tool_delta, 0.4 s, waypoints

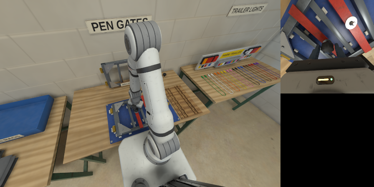R -36 705 398, 0 100 0, 94 0 -35, 51. Base. Camera 776, 0 78 63, 100 0 0

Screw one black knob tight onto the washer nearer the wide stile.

R500500500500500387500 B500500500
